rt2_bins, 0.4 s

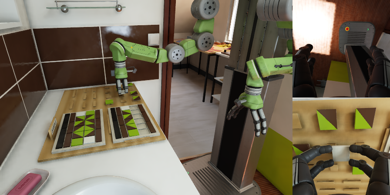R 531 -298 48, 0 0 -100, 17 98 0, 34, tips 18 -25 130, 18 24 130, -18 24 130, -18 -25 130. L 126 199 6, 0 0 -100, 0 -100 0, 126, tips 18 74 147, 18 -74 147, -18 -74 147, -18 74 147. Base. Camera 804 660 456, -37 -83 -41, -91 41 -2

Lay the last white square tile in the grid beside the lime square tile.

0 134 208 133 129 125 128 217 128 128 128 128 128 128 128 128 128 128 128 128 128 128 128 128 128 128 0 128 128 128 128 128 128 128 128 128 128 128 128 128 128 128
